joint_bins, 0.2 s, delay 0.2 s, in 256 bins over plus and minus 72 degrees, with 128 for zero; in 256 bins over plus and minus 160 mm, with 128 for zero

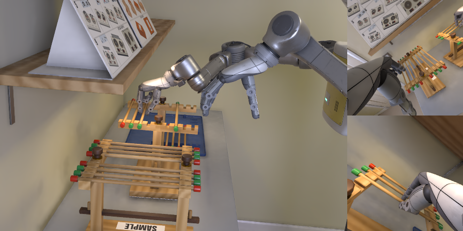R joints 77 38 -80 92 34 -67 83, 796 -59 285, 21 0 -98, 98 2 21, 0, tips 16 38 135, 17 60 136, 7 48 72, -11 45 63. L joints 22 86 8 130 80 -89 46, 519 431 461, 0 0 -100, -100 0 0, 104, tips 9 10 133, 25 -112 135, 6 -113 135, -11 -113 131. Torso joints 891. Base. Camera 616 1404 755, 4 -95 -31, -100 -7 6

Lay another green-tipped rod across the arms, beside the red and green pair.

128 128 128 128 128 128 128 6 128 127 127 128 129 128 128 128 128 128 128 128 128 128 128 128 128 128 128 255 128 128 128 128 128 128 128 128 128 128 128 128 128 128 128 128
